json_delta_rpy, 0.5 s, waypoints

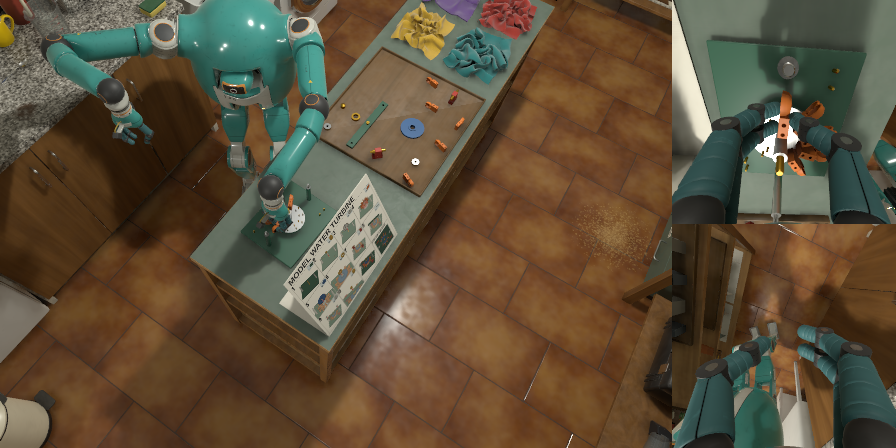R 387 -312 175, 1 0 -100, -18 -98 -1, 30, tips 0 -24 146, 12 23 147, -12 23 147. L 659 138 84, 1 0 -100, -60 -80 -1, 7, tips 0 13 145, 12 -10 147, -12 -11 146. Base. Camera 1329 273 1520, -42 3 -91, 3 100 2

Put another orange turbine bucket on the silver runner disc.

{"right": {"position": {"x": 0.0, "y": -0.1, "z": -0.1}, "thumb": {"thumb_x": 0.0, "thumb_y": -0.1, "thumb_z": 0.0}, "index": {"index_x": 0.0, "index_y": 0.1, "index_z": -0.1}, "middle": {"middle_x": 0.0, "middle_y": -0.2, "middle_z": -0.1}}, "left": {"position": {"x": -1.2, "y": -0.4, "z": -18.7}, "rotation": {"roll": 1.4, "pitch": -0.7, "yaw": -1.0}, "grip": 0.00, "thumb": {"thumb_x": 0.0, "thumb_y": -13.9, "thumb_z": -6.6}, "index": {"index_x": 0.0, "index_y": 12.9, "index_z": -5.9}, "middle": {"middle_x": 0.0, "middle_y": 10.8, "middle_z": -4.8}}, "base": {"forward": -0.2, "left": 0.1, "turn_left": 0.0}}
